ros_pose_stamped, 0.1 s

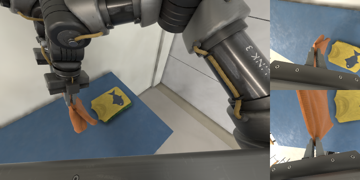R 330 231 1118, -25 32 -91, 56 -72 -40, 7. L 472 341 1117, -26 32 -91, 56 -72 -41, 7. Base. Head -3 53. Camera 125 -2 1446, 60 -3 -80, -5 -100 0
right_pose: {position: {x: 0.3301, y: 0.2307, z: 1.1183}, orientation: {x: -0.926, y: -0.317, z: 0.067, w: 0.195}}
right_gripper: {position: 0.0066}
left_pose: {position: {x: 0.4715, y: 0.3407, z: 1.1174}, orientation: {x: -0.925, y: -0.317, z: 0.071, w: 0.197}}
left_gripper: {position: 0.0074}
base: {forward: 0.0000, left: 0.0000, turn_left: 0.000}
head: {pan: -0.051, tilt: 0.919}

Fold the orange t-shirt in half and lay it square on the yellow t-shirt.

right_pose: {position: {x: 0.3299, y: 0.2284, z: 1.1190}, orientation: {x: -0.926, y: -0.315, z: 0.066, w: 0.196}}
right_gripper: {position: 0.0065}
left_pose: {position: {x: 0.4714, y: 0.3384, z: 1.1181}, orientation: {x: -0.925, y: -0.317, z: 0.070, w: 0.198}}
left_gripper: {position: 0.0064}
base: {forward: 0.0038, left: 0.0000, turn_left: 0.014}
